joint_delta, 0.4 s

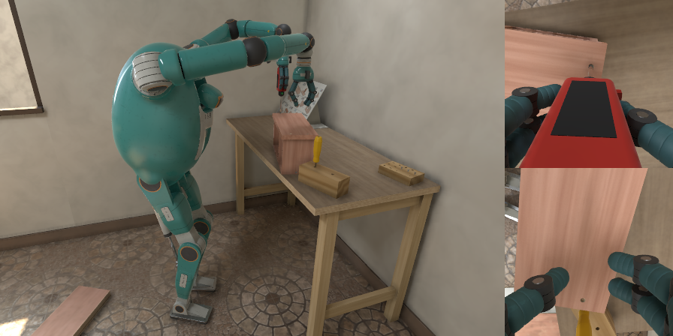R joints 112 8 -78 41 102 -92 35, 514 116 1045, 2 1 -100, 93 37 2, 30, tips 0 -24 146, 12 23 147, -12 23 147. L joints 115 87 -98 104 -68 84 139, 430 332 1078, 1 -3 -100, -21 98 -3, 34, tips 0 25 144, 12 -27 146, -12 -26 146. Torso joints 483. Base. Camera 407 -1202 1325, -7 91 -41, 100 8 1

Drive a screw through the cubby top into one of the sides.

R504496500491500498496501t500499500i500501499m500501499 L487500494507493484493485t500456474i500539483m500538483 T499 B500500500
